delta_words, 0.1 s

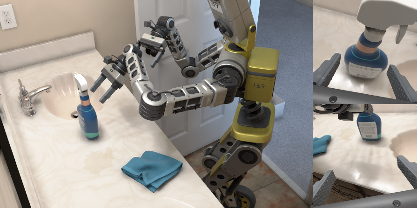R -92 861 1498, -52 49 -70, -80 0 60, 110. L -259 883 1283, -67 63 -40, -50 2 87, 83. Camera 1063, -2 59 81, 100 4 0

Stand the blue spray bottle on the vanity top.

R up 1 L right 29 up 22 away 17 open 5
